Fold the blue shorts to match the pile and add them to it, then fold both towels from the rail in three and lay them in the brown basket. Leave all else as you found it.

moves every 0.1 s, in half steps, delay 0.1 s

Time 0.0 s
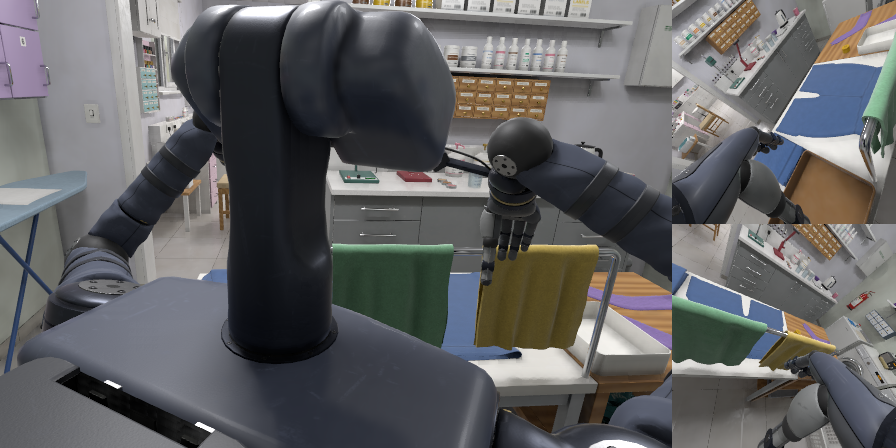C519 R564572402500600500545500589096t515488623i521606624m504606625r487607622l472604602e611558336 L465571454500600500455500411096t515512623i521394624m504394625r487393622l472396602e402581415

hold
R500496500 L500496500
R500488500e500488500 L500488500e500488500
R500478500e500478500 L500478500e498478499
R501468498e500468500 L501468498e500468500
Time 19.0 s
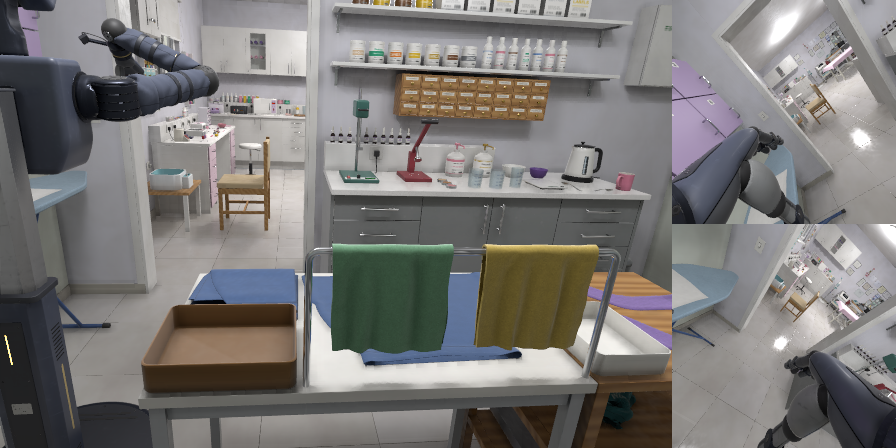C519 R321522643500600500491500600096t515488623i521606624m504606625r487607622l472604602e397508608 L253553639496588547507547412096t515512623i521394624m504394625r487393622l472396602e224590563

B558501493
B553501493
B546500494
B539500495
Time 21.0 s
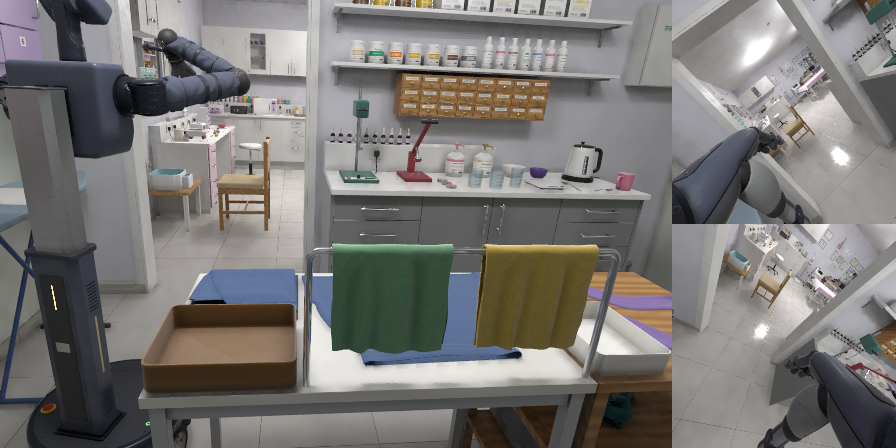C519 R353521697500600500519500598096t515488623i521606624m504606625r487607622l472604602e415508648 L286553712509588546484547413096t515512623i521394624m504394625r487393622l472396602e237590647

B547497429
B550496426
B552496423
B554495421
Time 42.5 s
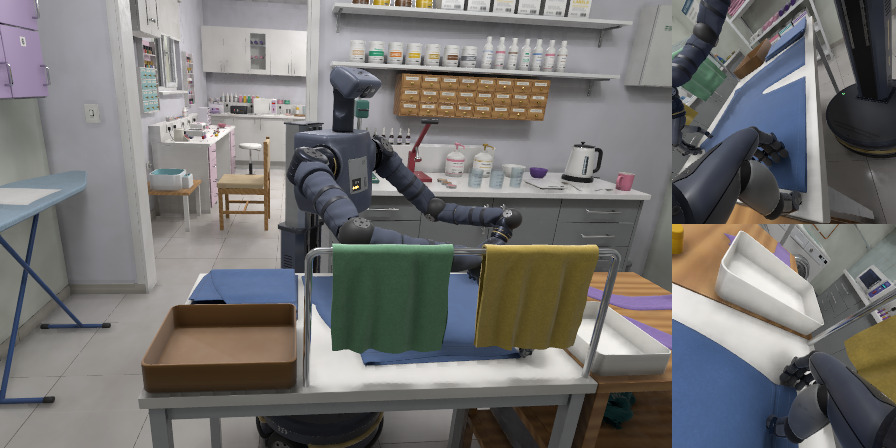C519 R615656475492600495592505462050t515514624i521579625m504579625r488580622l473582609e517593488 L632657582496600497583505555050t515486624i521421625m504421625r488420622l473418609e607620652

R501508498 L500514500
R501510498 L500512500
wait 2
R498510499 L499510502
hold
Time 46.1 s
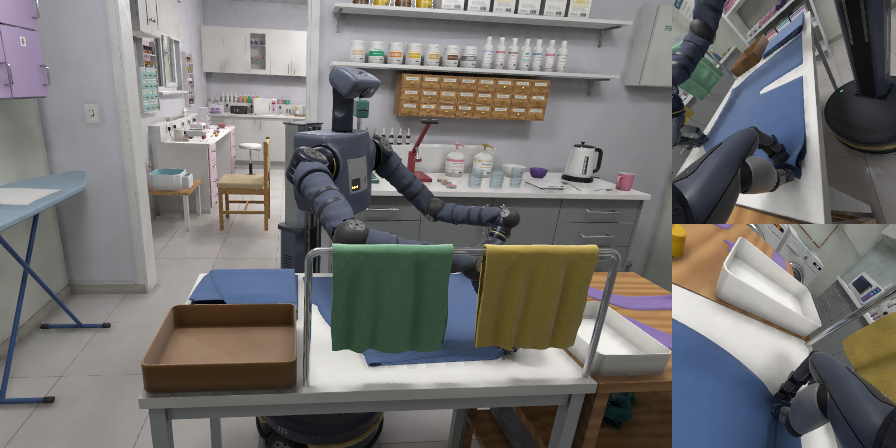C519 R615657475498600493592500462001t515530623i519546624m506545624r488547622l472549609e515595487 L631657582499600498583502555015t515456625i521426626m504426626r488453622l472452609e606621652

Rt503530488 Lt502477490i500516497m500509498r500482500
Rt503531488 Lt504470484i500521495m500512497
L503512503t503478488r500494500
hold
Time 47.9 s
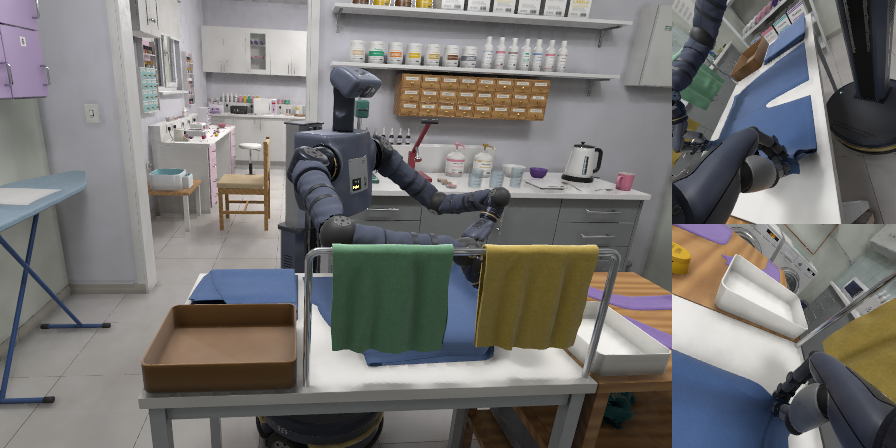C519 R609647476501600493592496461000t516531624i522546624m506545625r488547622l472549609e505591483 L621640580506600500583495555000t515444621i521431625m504429625r487437621l472434609e611615658

R482478499501500498500 L470464496e514478508
R481480501501500496500 L468464497501500498500
R481480501 L468464497501500496500
R481480501501500498500 L468466495499500496500
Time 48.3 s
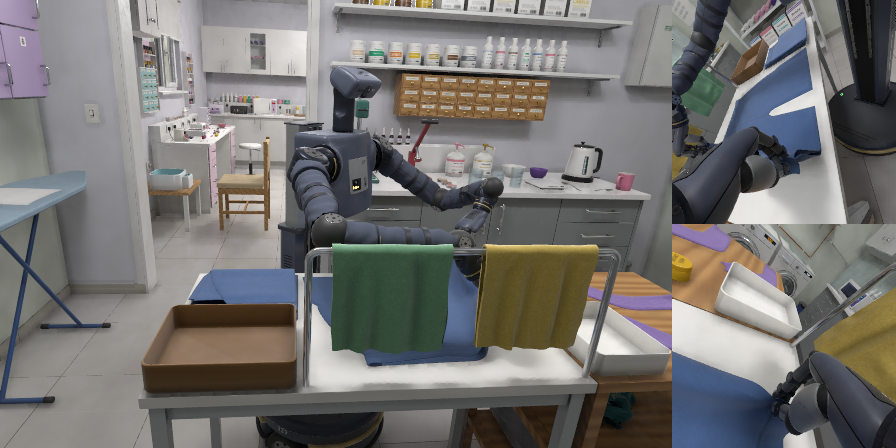C519 R605642476504600494592494461000t516531624i522546624m506545625r488547622l472549609e500589481 L615632580509600501583492555000t515445621i521431625m504429625r487437621l472434609e613611659

R481480501501500498500 L468468495
R479480500501500498500 L466468496501500498500e511480497
R477480500501500498500 L464468496501500496500e517472499
R477482500501498498500 L464470496501500496500e512478493
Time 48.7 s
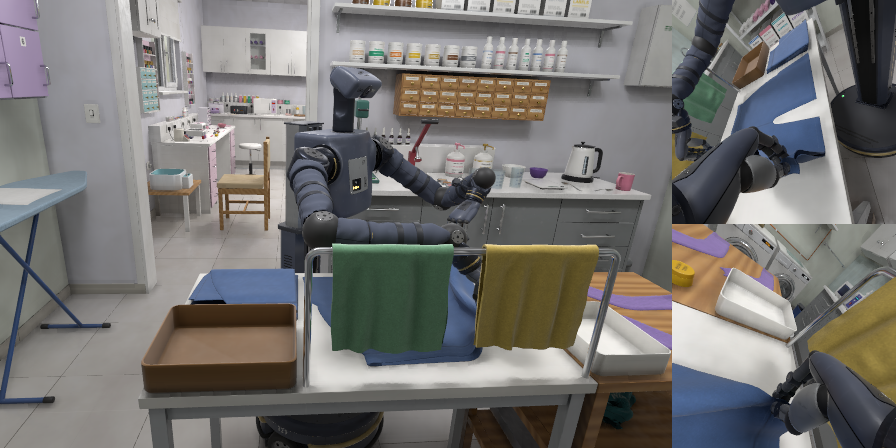C519 R601637476505600494592493461000t516531624i522546624m506545625r488547622l472549609e495587479 L608624579511599501583490555000t515445621i521431625m504429625r487437621l472434609e615609658

R477484500501498498500 L462472495501500498500
R477484500501500498500 L462472495501500498500
R477484500501500498500 L460474495499500496500
R475484499501500496500 L460476495499500496500
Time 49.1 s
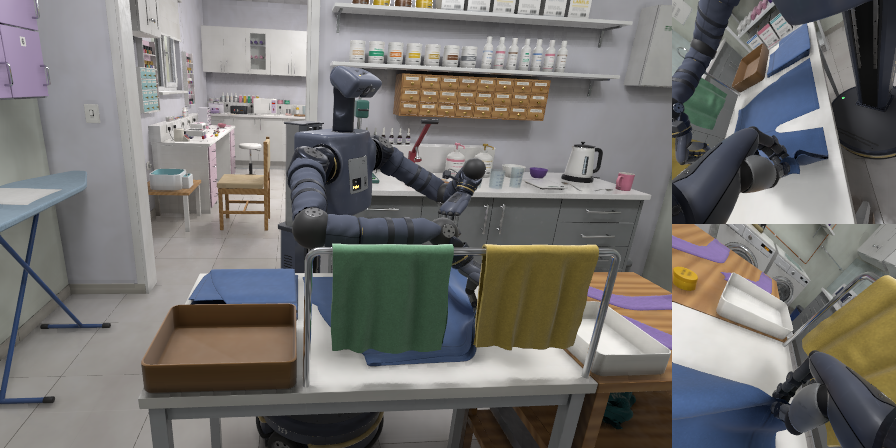C519 R596634476507600494592491462000t516531624i522546624m506545625r488547622l472549609e490585478 L600618578514599502582487555000t515445621i521431625m504429625r487437621l472434609e617605655

R475486499 L460478495501500496500e511480482
R475486499501500498500 L458480494501500496500e516470488
R475486499501500498500 L457480496e511478484
R475488499501500498500 L457482496501502498500
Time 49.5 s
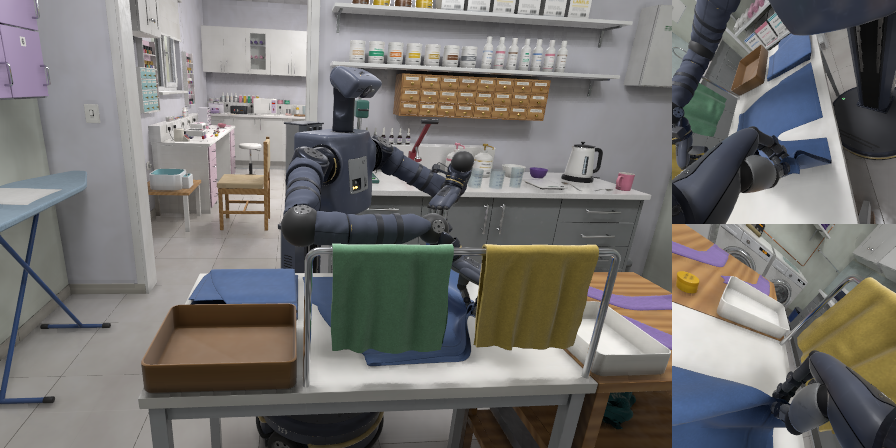C519 R590630476509599495592489462000t516531624i522546624m506545625r488547622l472549609e483583477 L591613576518598502582484555000t515445621i521431625m504429625r487437621l472434609e619601652

R473490499501500498500 L456484495501502496500
R473490499501500498500 L458484494501500496500
R476492497501500498500 L460486495
R480494498499500498500 L466490496499500498500
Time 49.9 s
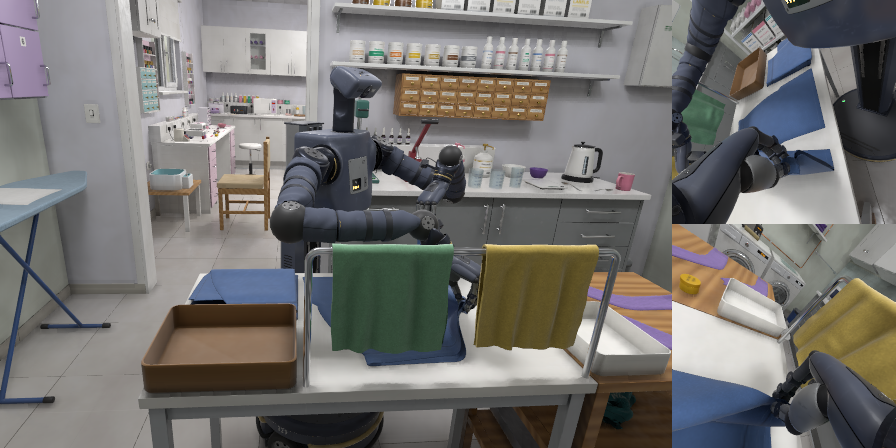C519 R585628476511599495592488462000t516531624i522546624m506545625r488547622l472549609e477582477 L581609575520598502582482554000t516445621i521431625m504429625r487437621l472434609e620599645

R484496499501500498500 L470494497499500496500
R487496501 L478494498
R490496497 L484496497
hold
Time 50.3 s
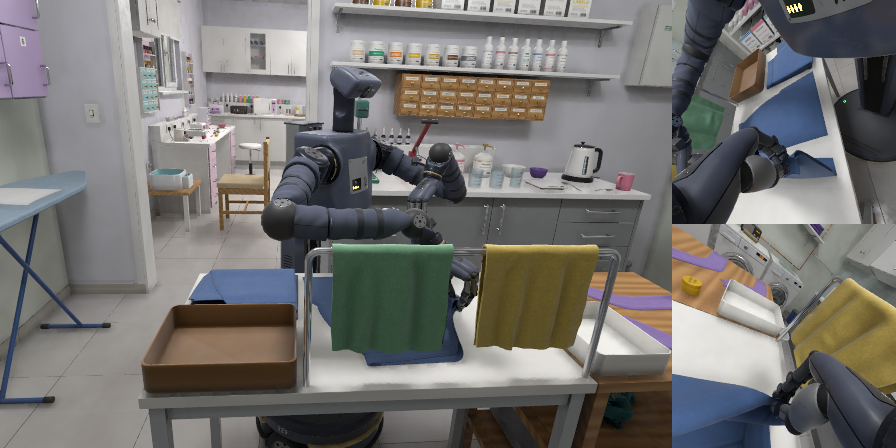C519 R581627476512599495591487462000t516531624i522546624m506545625r488547622l472549609e472580478 L575607575523597502581480555000t515445621i521431625m504429625r487437621l472434609e619598640

hold
R501500502
hold
hold
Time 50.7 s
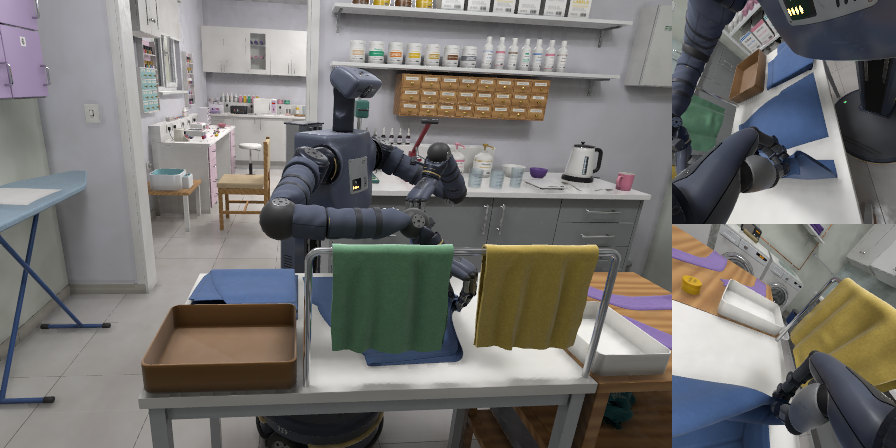C519 R581627475512599495591487462000t516531624i522546624m506545625r488547622l472549609e472580478 L574607574522597502581480555000t515445621i521431625m504429625r487437621l472434609e619598639

hold
hold
hold
hold
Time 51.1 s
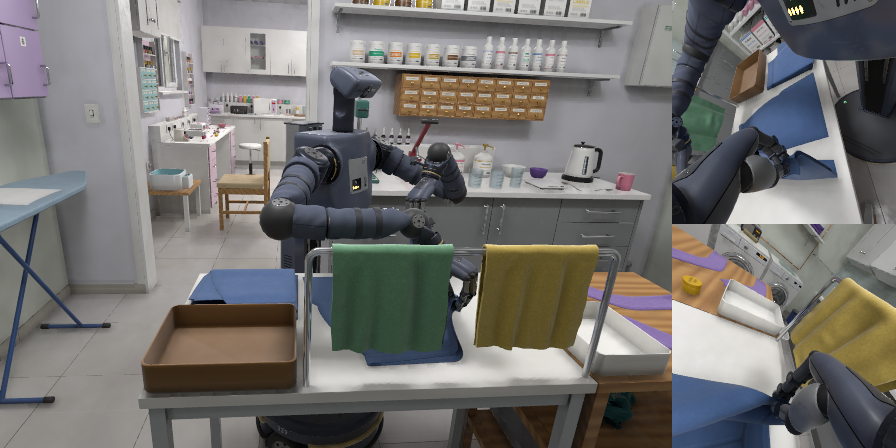C519 R581627475512599495591487462000t516531624i522546624m506545625r488547622l472549609e472580478 L574607574522597502581480555000t515445621i521431625m504429625r487437621l472434609e619598640

hold
hold
hold
hold
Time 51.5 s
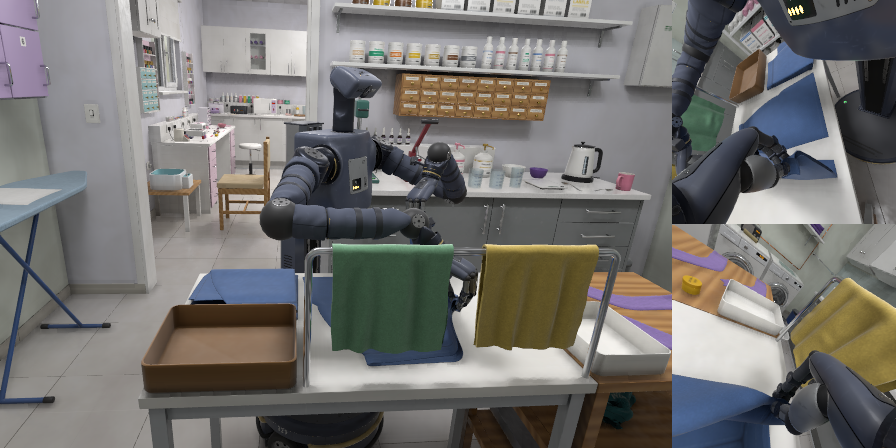C519 R581627475512599495591487462000t516531624i522546624m506545625r488547622l472549609e472580478 L574607574522597502581480555000t515445621i521431625m504429625r487437621l472434609e619598640

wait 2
L500498500
R501500498
R503500497 L502500499 B498500500
R505500497 L506500495 B496500500
R507498496 L507498496 B495500500
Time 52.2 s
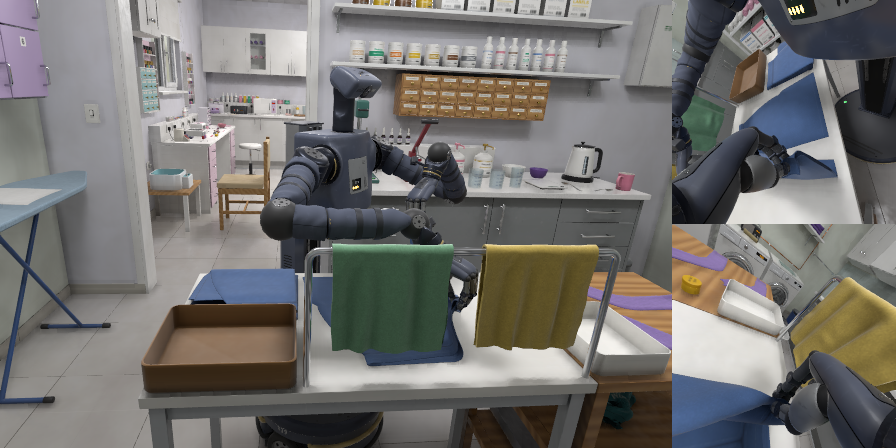C519 R581627475512599495591487462000t516531624i522546624m506545625r488547622l472549609e472580478 L574607574522597502581480555000t515445621i521431625m504429625r487437621l472434609e619598640

R508498494 L507498496 B495500500
R510498493498500499500 L510500495 B494500500
R513500491 L513500491 B493500500
R515500492 L515500492 B491500500
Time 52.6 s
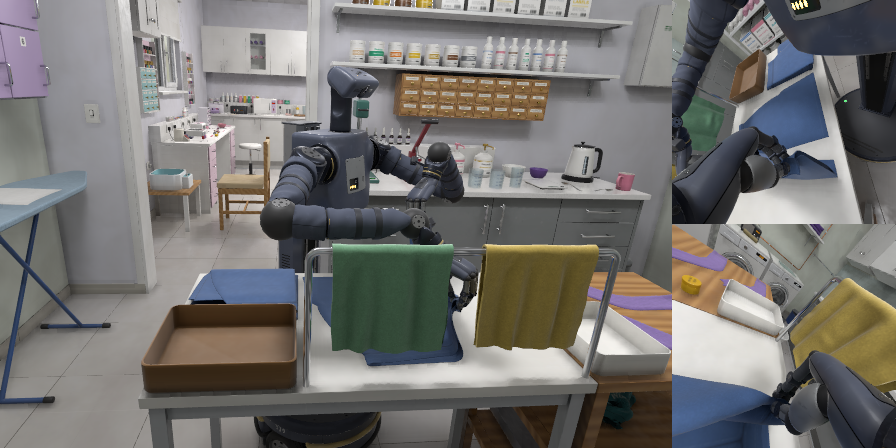C519 R581627475513599495591486462000t516531624i522546624m506545625r488547622l472549609e472581479 L574607574522597502581480555000t515445621i521431625m504429625r487437621l472434609e617598641

R515498492 L515500490 B490500500
R515498490 L517498490 B490500500
R518498489 L518498489 B489500500
R521500485 L521500485 B488500500
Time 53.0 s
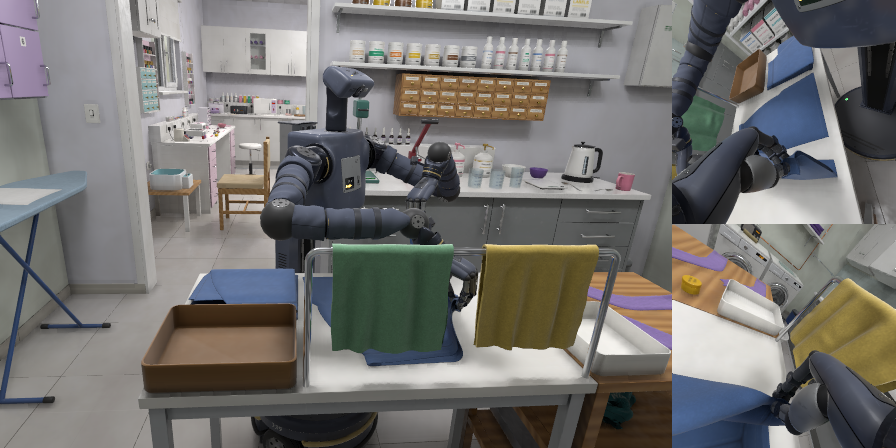C519 R581627475513599495591486462000t516531624i522546624m506545625r488547622l472549609e472582481 L574607574522597502581480555000t515445621i521431625m504429625r487437621l472434609e614597643

R523500486 L521500485 B487500500
R523498486e523496498 L522500488 B486500500
R523498486 L523498486 B485500500
R523498484 L523498484 B485500500
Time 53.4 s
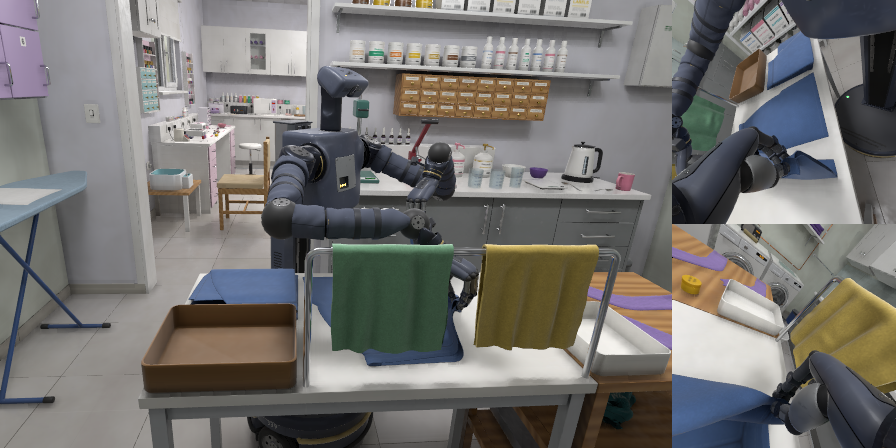C519 R581627475512599495591486462000t516531624i522546624m506545625r488547622l472549609e472582484 L574607574522597502581480555000t515445621i521431625m504429625r487437621l472434609e610597645

R525500484 L525500484 B485500500
R528500483 L528500483 B484500500
R528500483 L528500483 B484500500
R528498483 L526498483 B484500500
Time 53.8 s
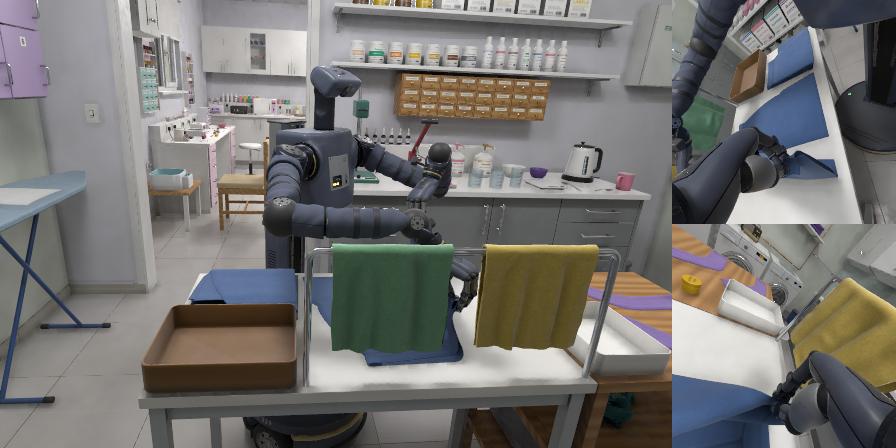C519 R581627475512599495591487462000t516531624i522546624m506545625r488547622l472549609e472582488 L574607574522597502581480555000t516445621i521431625m504429625r487437621l472434609e604596648

R528498481 L528498483 B483500500
R528498481 L528500483 B483500500
R526498483 L528500483 B483500500
R528500483 L528500481 B483500500
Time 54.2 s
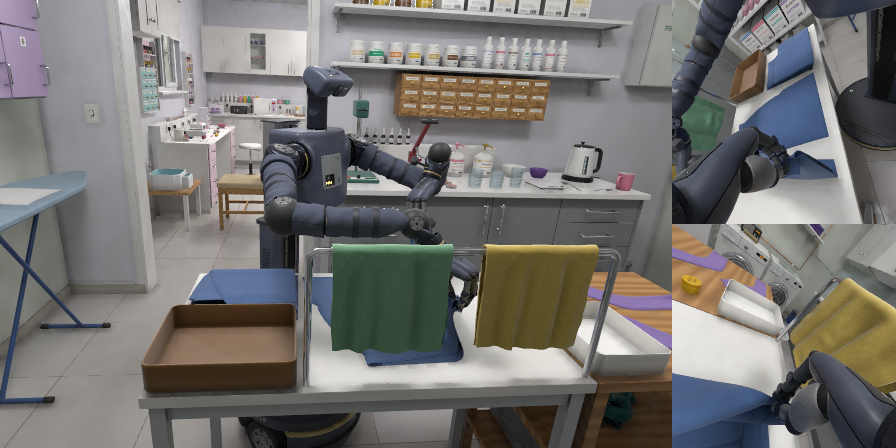C519 R581627475512599495591486462000t516531624i522546624m506545625r488547622l472549609e473583493 L574607574522597502581480555000t516445621i521431625m504429625r487437621l472434609e598594650

R528500483 L528500481 B483500500
R528498481 L528500483 B483500500
R528498481 L528498483 B484500500
R528498483 L525498484 B484500500
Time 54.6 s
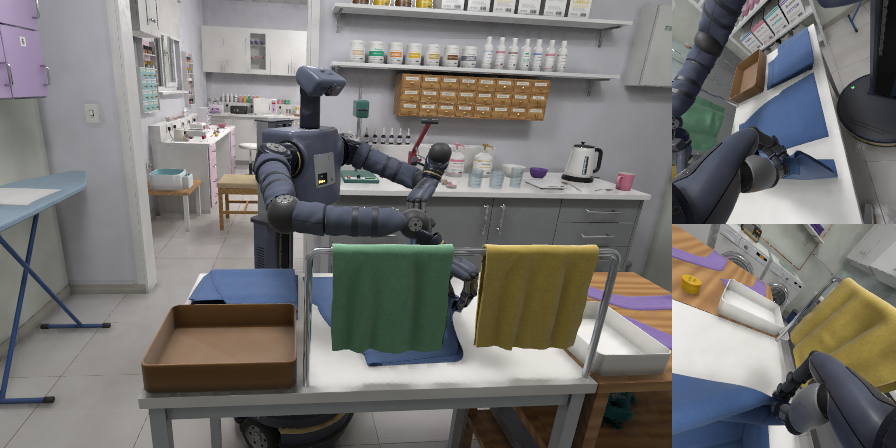C519 R581627475512599495591487462000t516531624i522546624m506545625r488547622l472549609e473583498 L574607574522597502581480555000t516445621i521431625m504429625r487437621l472434609e592593652

R526500483 L525500484 B484500500
R523500484 L525500484 B485500500
R523498486 L523498484 B486500500
R523500486 L523500484 B486500500
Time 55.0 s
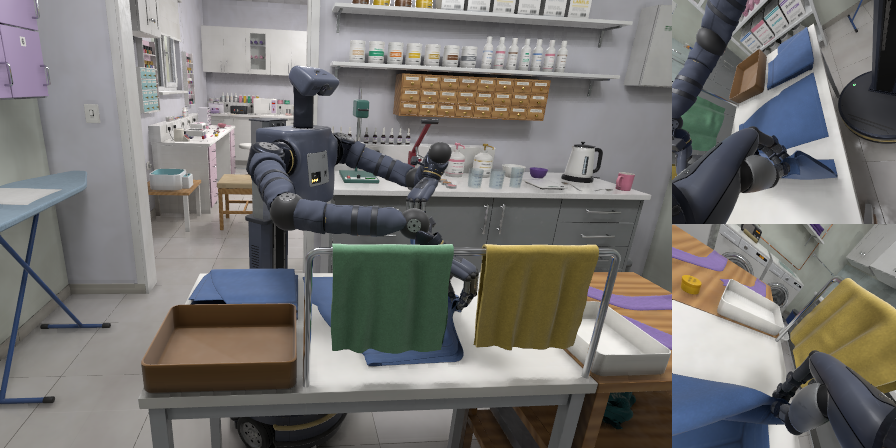C519 R581627475513599495591486462000t516531624i522546624m506545625r488547622l472549609e474583504 L574607574522597502581480555000t516445621i521431625m504429625r487437621l472434609e586591653

R523500486 L523500486 B486500500
R520498487 L520498487 B487500500
R520498489 L518498489 B489500500
R518500489 L517500490 B490500500
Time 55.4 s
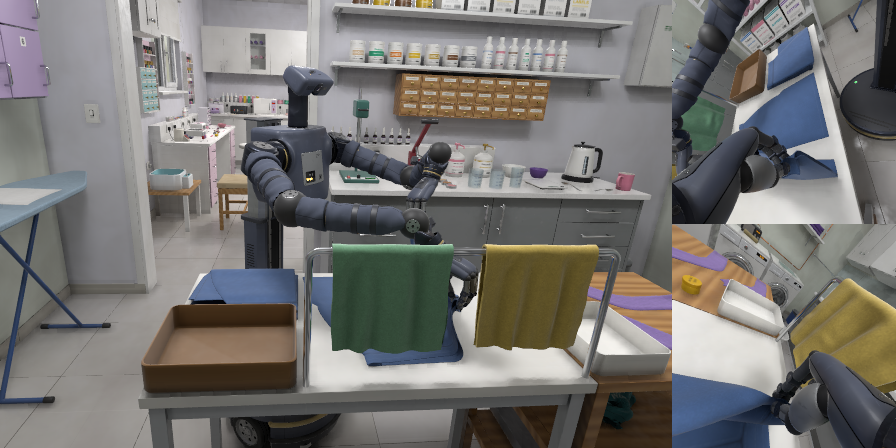C519 R581627475512599495591486462000t516531624i522546624m506545625r488547622l472549609e476583510 L574607574522597502581480555000t516445621i521431625m504429625r487437621l472434609e581589654

R518500489 L518500489 B490500500
R515500490 L515500490 B491500500
R513498491 L510498493 B492500500
R510498493 L510500495 B493500500
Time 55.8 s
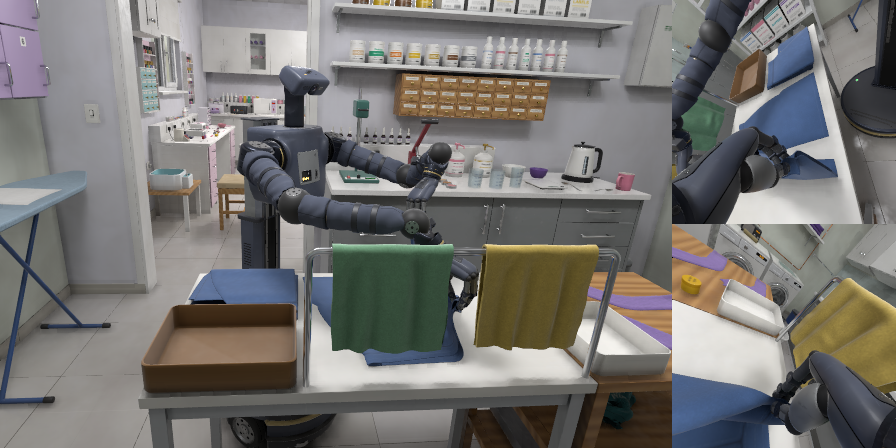C519 R581627475512599495591486462000t516531624i522546624m506545625r488547622l472549609e478583514 L574607574522597502581480555000t516445621i521431625m504429625r487437621l472434609e577588654

R508500494 L510500495 B494500500
R507500496 L510500495 B495500500
R507500496 L506500495 B496500500
R505500497 L502500499
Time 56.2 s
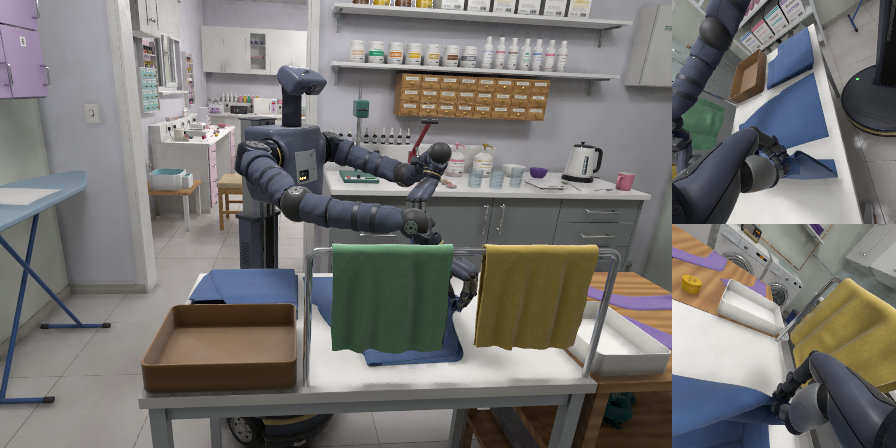C519 R581627475513599495591486462000t516531624i522546624m506545625r488547622l472549609e479582518 L574607574522597502581480555000t516445621i521431625m504429625r487437621l472434609e574587654

L502498499 B499500500
hold
hold
hold
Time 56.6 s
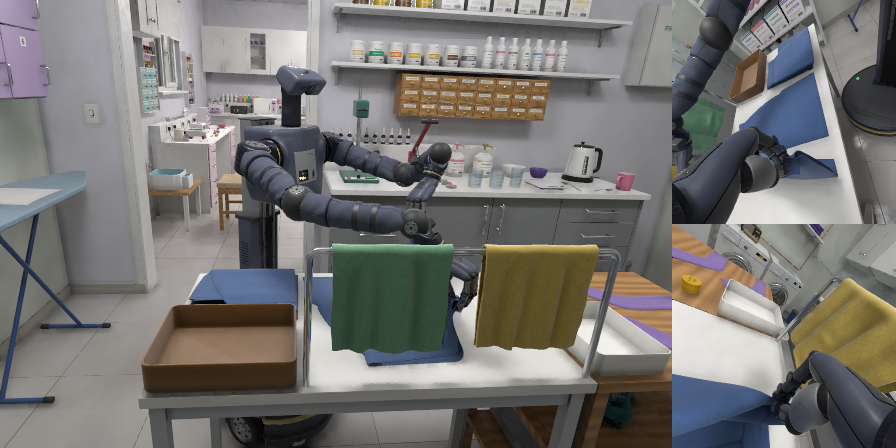C519 R581627475513599495591486462000t516531624i522546624m506545625r488547622l472549609e480582519 L574607574522597502581480555000t516445621i521431625m504429625r487437621l472434609e574586654

hold
hold
hold
hold
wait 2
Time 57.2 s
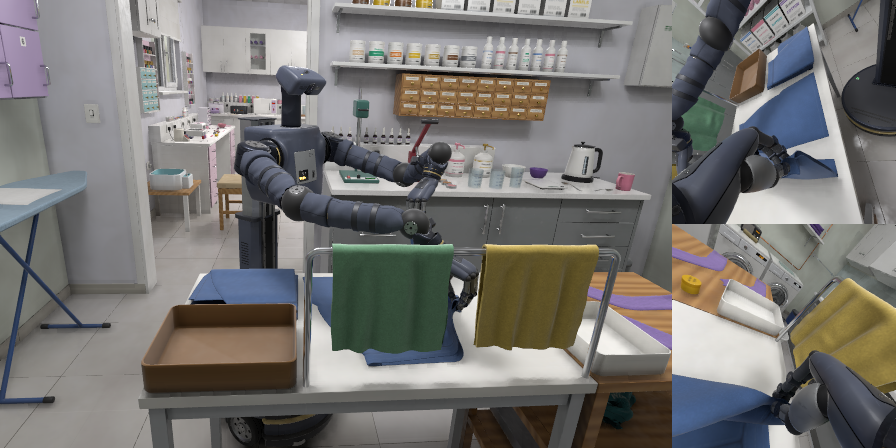C519 R581627475513599494591486462000t516531624i522546624m506545625r488547622l472549609e480582519 L574607574522597502581480555000t516445621i521431625m504429625r487437621l472434609e574586654

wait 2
R496496499 L493496502
R492494500 L487490502
R486492498501500498500 L480484505501500498500
R480490496 L472480504499500498500
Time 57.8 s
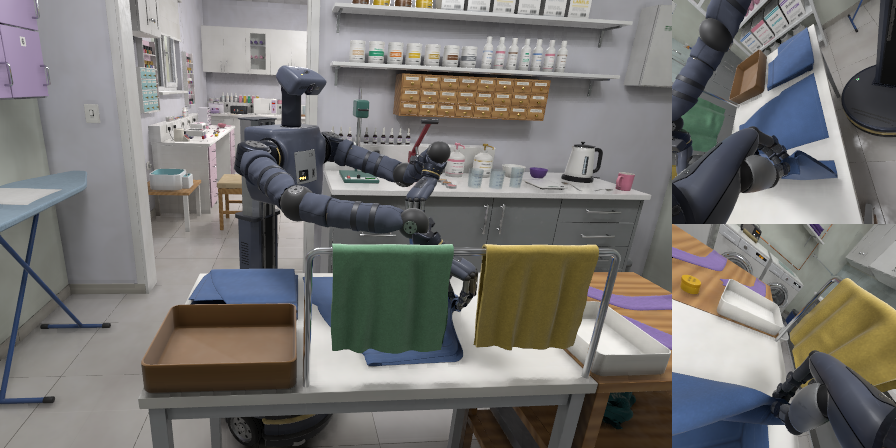C519 R580626475513599494591486462000t516531624i522546624m506545625r488547622l472549609e479582518 L573606574522597502581480555000t516445621i521431625m504429625r487437621l472434609e574586654

R475488493501500498500 L463478504499500496500
R473488494501500496500 L459476505
R470490496 L455478506499500498500
R468490495501500496500 L451484505499500496500
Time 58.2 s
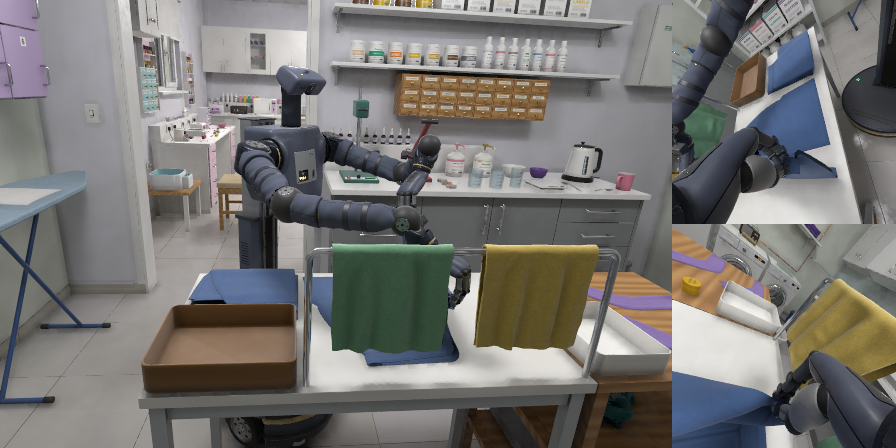C519 R575624474515599495591485462000t516531624i522546624m506545625r488547622l472549609e472582515 L566602575525597502581478555000t516445621i521431625m504429625r487437621l472434609e574586654

R468494495 L449490502
R468498495499500496500 L449494498501500496500
R468500495 L447500497501500496500
R468502495501500498500 L447502497499500496500e498492491
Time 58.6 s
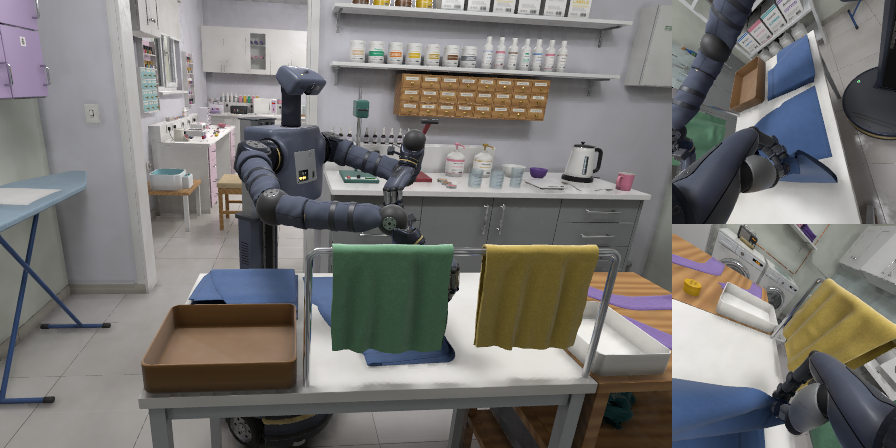C519 R569623473517598495590482461000t516531624i522546624m506545625r488547622l472549609e463583511 L555599576528596501580476555000t516445621i521431625m504429625r487437621l472434609e573586652

R468504497501500496500 L445504497499500496500e504478495
R469504499 L447504497501500496500e504470493
R470504497501500498500 L447504497501502496500e503470490
R470506496501500498500 L447506497501502496500e496484484
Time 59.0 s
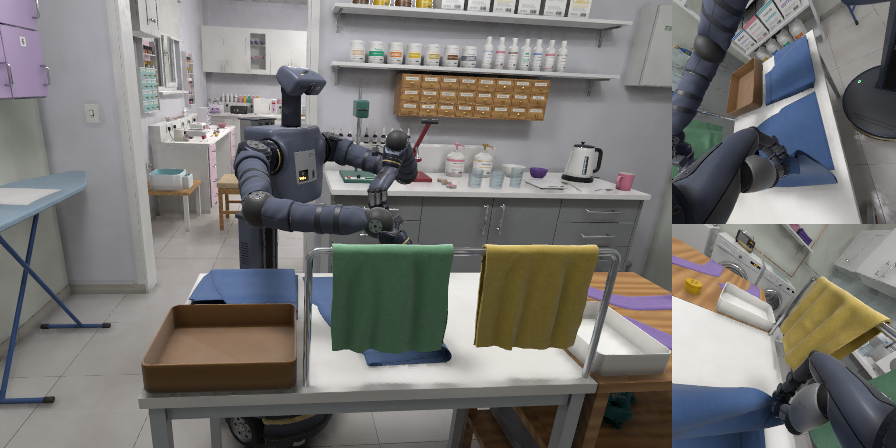C519 R562624472520598495590480461000t516531624i522546624m506545625r488547622l472549609e455584509 L543600575532595502579473555000t516445621i521431626m504429625r487437621l472434609e573582650

R470506496501500496500 L447508497501500496500e492494479
R470506497501500496500 L449510496499500496500e488500476
R472510496501500496500 L452512494499500496500
R472510496 L451518496501500496500
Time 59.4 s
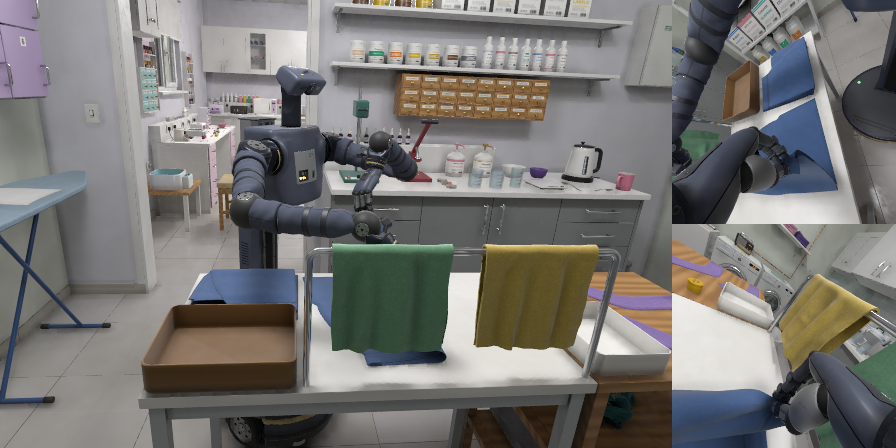C519 R556625471522598495590478461000t516531624i522546624m506545625r488547622l472549609e447585508 L533602574535594502578470554000t516445621i521431626m504429625r487437621l472434609e572580646

R474514495501500498500 L454524495501500496500
R474516495501500496500 L454530495499500496500
R474520495 L456534494499500496500
R474520495499500498500 L458536494501500496500
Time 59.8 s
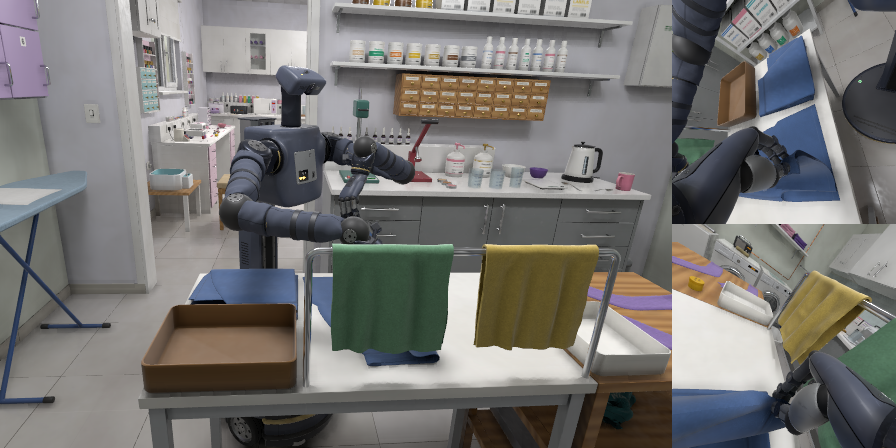C519 R550628470524597496589476461000t516531624i522546624m506545625r488547622l472549609e441586508 L522607572538592502577467555000t515445621i521431626m504429625r487437621l472434609e568582640

R478522496499500496500 L460536495501500496500
R479522494 L462536495499500496500
R481522494501500496500 L466538494499500496500
R481522494 L468540495502500494500
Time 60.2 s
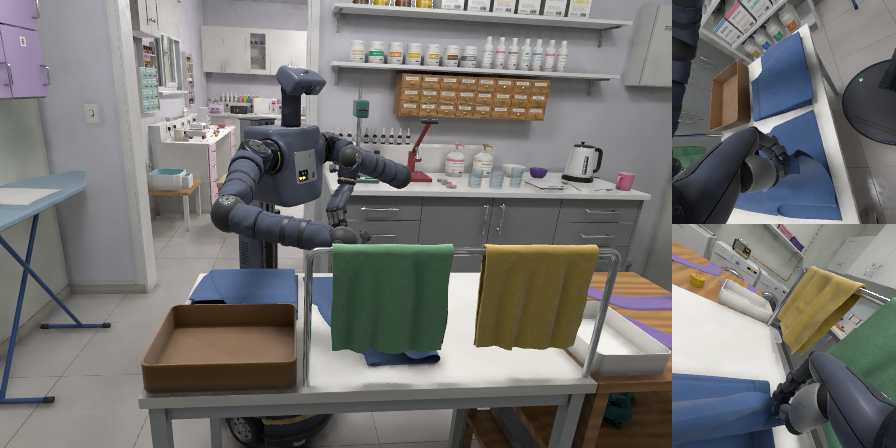C519 R544633469527596496588474461000t516531624i522546624m506545625r488547622l472549609e436588508 L513615571542591502576464555000t515445621i521431626m504429625r487437621l472434609e564585636

R481524494501500496500 L468540495502500494500e487498482
R483524495 L470542496499502496500e490484483
R485526496499500496500 L474542495499502496500e494484486
R487526496 L478542496501500496500e490494485
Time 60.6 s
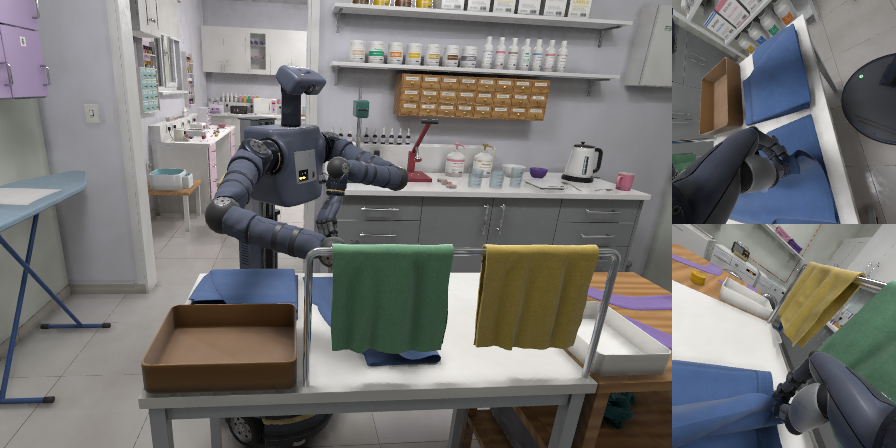C519 R541638468529596497588472461000t516531624i522546624m506545625r488547622l472549609e432589509 L506624570546589503574460554000t515445621i521431626m504429625r487437621l472434609e561585631

R490520497501500498500 L482538497501500496500
R492518498501500498500 L484532497
R494514498 L490524497499500498500
R496508499 L492516498
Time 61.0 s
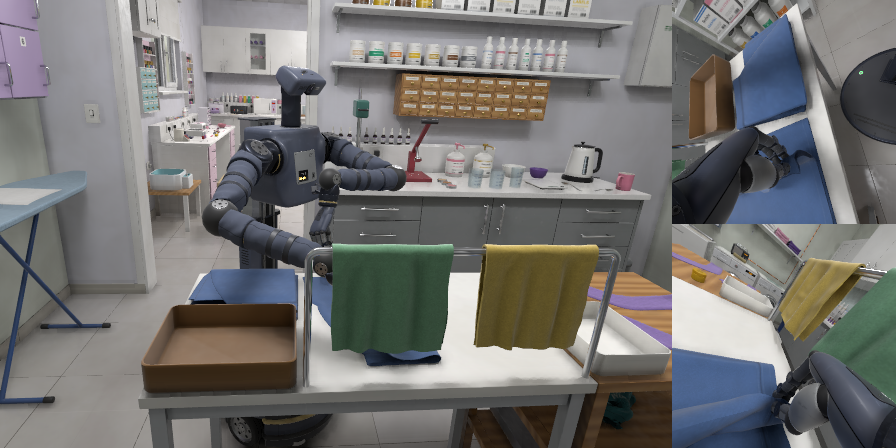C519 R538644467531595497587470461000t516531624i522546624m506545625r488547622l472549609e430591509 L502633569548588503573458554000t516445621i521431626m504430625r487435621l472434609e559585628

R498504499 L496508501
hold
hold
hold
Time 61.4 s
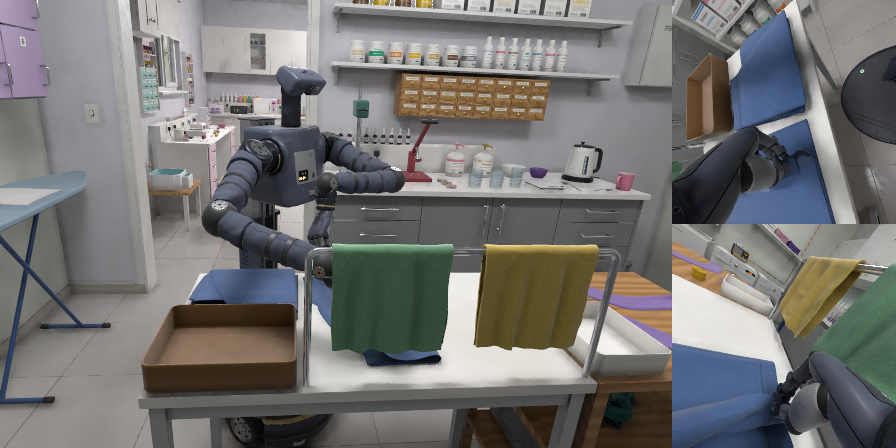C519 R538645467531595496587470461000t516531624i522546624m506545625r488547622l472549609e430591510 L501635568549587503573458554000t516445621i521431626m504430625r487435621l472434609e558587628

R500500500501500498500
hold
hold
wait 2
R506494502 L506492502
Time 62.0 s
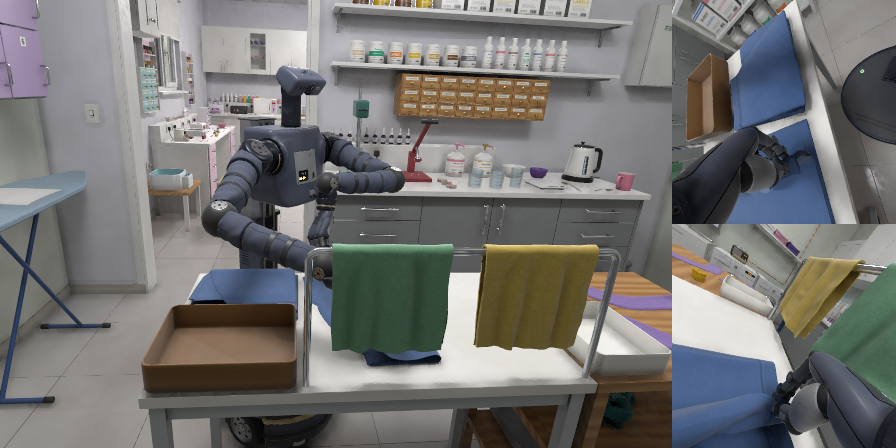C519 R538645467532595497587469461000t516531624i522546624m506545625r488547622l472549609e430592510 L501635568549587503573458554000t516445621i521431626m504430625r487435621l472434609e558587628

R510488503499500502500 L516486503
R517482505e514488496 L526478503501500502500
R524478505 L534472506501500504500
R526472505499500502500 L542468506
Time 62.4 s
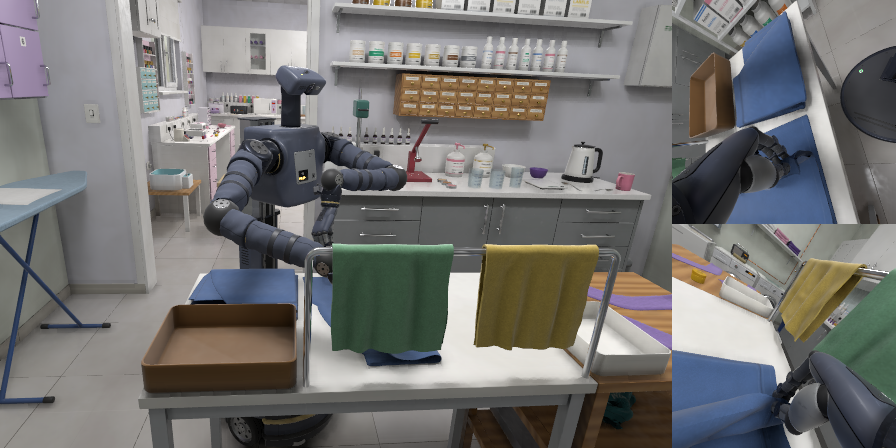C519 R540642468531595497587470461000t516531624i522546624m506545625r488547622l472549609e431590509 L506631569548588503573458554000t516445621i521431626m504430625r487435621l472434609e560585630

R527472508 L544466506499500504500
R527472506499500502500 L546466507
R528474504 L546468507501500504500
R529476506499500502500 L548468508
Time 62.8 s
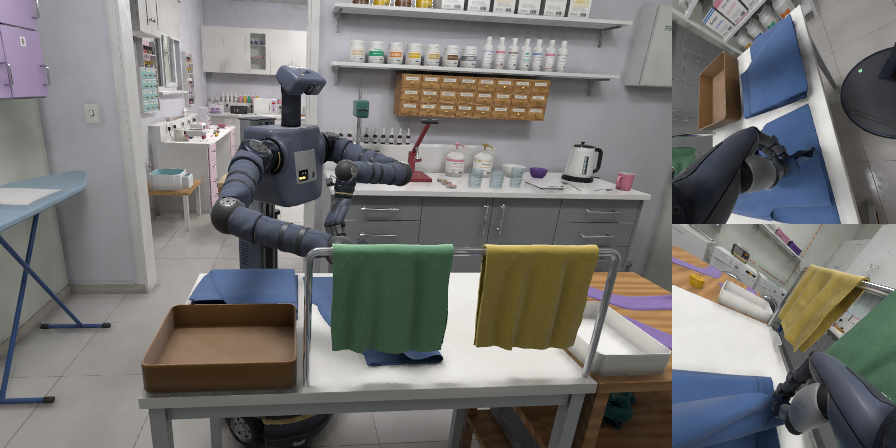C519 R546636469530595497588471461000t516531624i522546624m506545625r488547622l472549609e436589509 L515624570546589503574460554000t516445621i521431626m504430625r487435621l472434609e565582636

R529476506497500503500 L548468508501500502500
R527478506 L548470506499500504500
R527478506499500502500 L548472506
R527480506 L550474508501498502500
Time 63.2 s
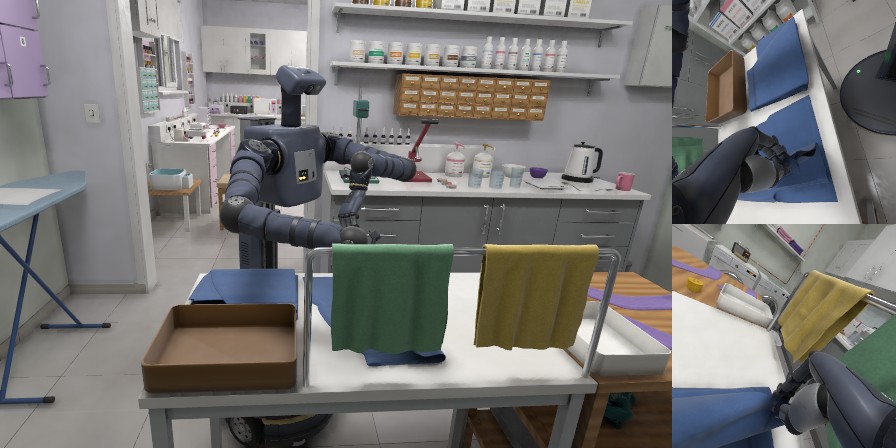C519 R552632470528596496588473461000t516531624i522546624m506545625r488547622l472549609e442588508 L526618571543590502575463554000t516445621i521431626m504430625r487435621l472434609e570579643

R529482506499500502500 L550474508501498504500
R530484504499500504500 L550474506499500504500
R530482504 L550474506499500504500
R529482506499500502500 L550476506501500504500
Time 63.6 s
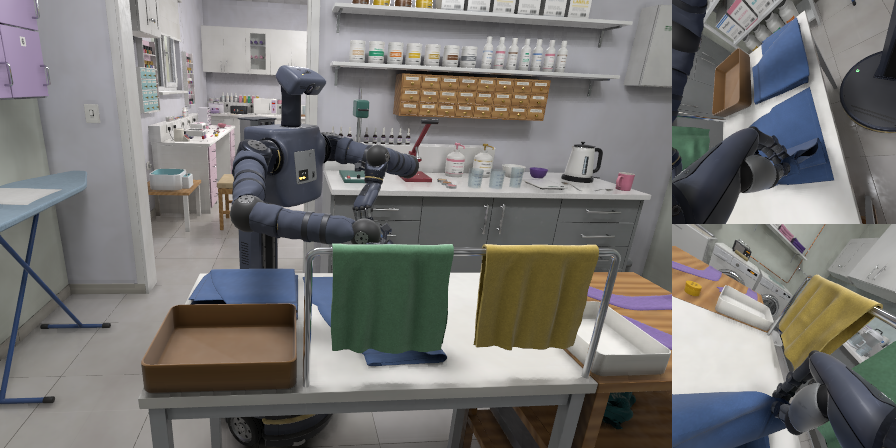C519 R559628471526596496589474461000t516531624i522546624m506545625r488547622l472549609e448587509 L537612573540591502576465555000t516445621i521431626m504430625r487435621l472434609e574577649

R527484506499500502500 L550476506
R527486506499500504500 L552478507499500502500
R528486504 L552478507499500504500
R528488504499500502500 L550480508501500504500
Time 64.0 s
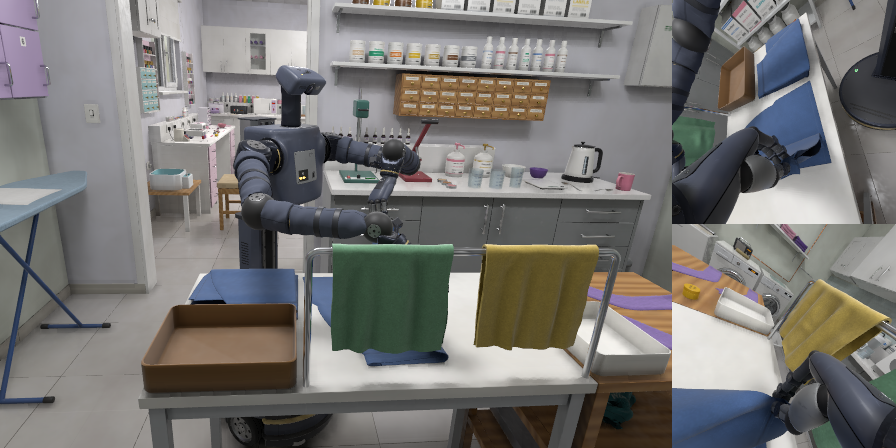C519 R565624472524597495589476462000t516531624i522546624m506545625r488547622l472549609e455586510 L548607574538593502577467555000t516445621i521431626m504430625r487435621l472434609e576575654

R526490505499500502500 L544484506501500504500
R518492503 L534488504
R512496501 L524492503
L512494503
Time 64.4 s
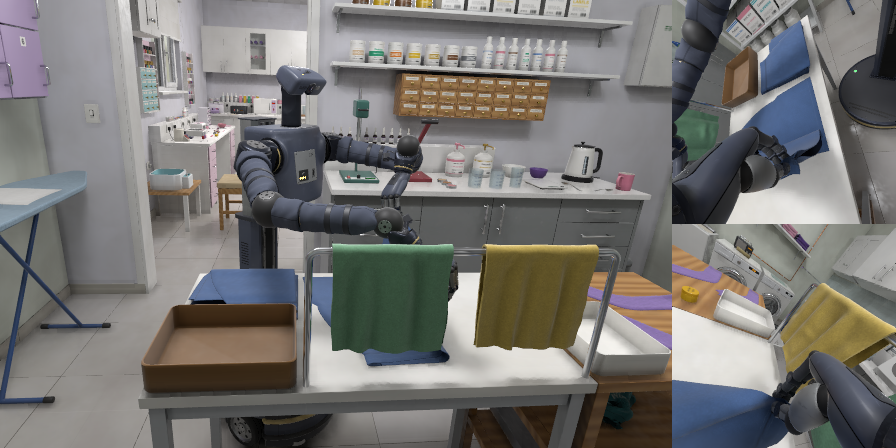C519 R570623473523597495589477461000t516531624i522546624m506545625r488547622l472549609e461585511 L557604575535594502578469555000t516445621i521431626m504430625r487435621l472434609e577574657

R502498501
hold
hold
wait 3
L500500500499500502500
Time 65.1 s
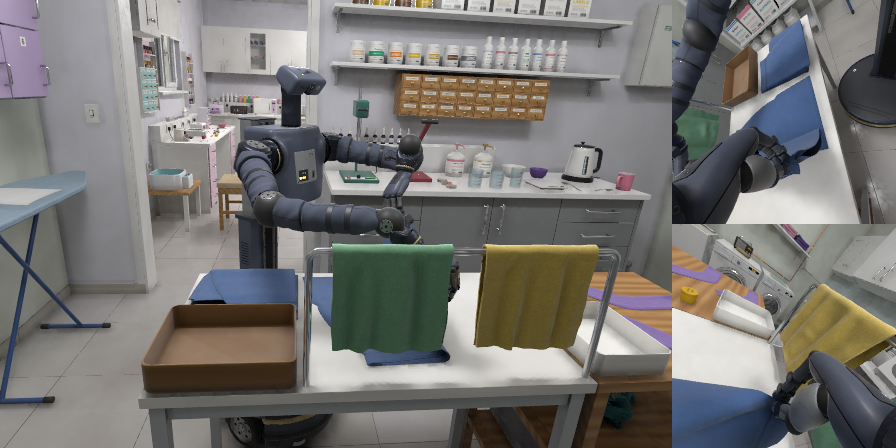C519 R570622473523597495589477462000t516531624i522546624m506545625r488547622l472549609e462584511 L558604576535593502578469555000t516445621i521431626m504430625r487435621l472434609e577574658

hold
hold
hold
hold
R502498501 L504494501
